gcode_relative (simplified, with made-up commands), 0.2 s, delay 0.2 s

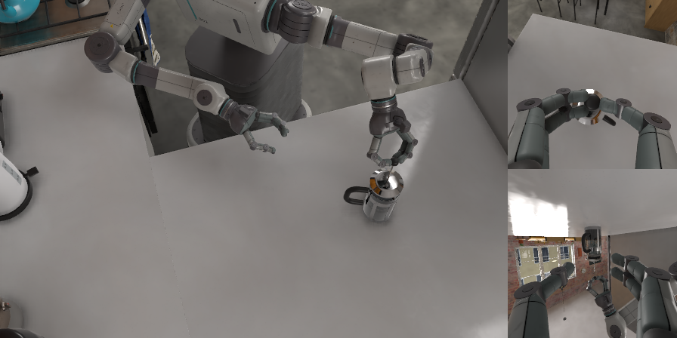R 427 374 118, 0 97 -24, -100 0 0, 52, tips 0 -35 146, 12 34 147, -12 35 147. L 425 707 264, 37 49 -79, 83 -56 4, 12, tips 0 17 130, 12 -13 131, -12 -12 130. Camera 1205 804 1490, -42 -28 -87, -51 86 -3

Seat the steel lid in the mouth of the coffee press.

T1 G91 G1 X0.0 Y0.0 Z0.0 A0.0 B0.0 C0.0 S52.7
T2 G91 G1 X0.8 Y0.1 Z-3.9 A0.0 B0.0 C0.0 S0.0
T2 M100 (index) 0.0 1.1 -1.0
T2 M100 (middle) 0.0 -0.3 1.0
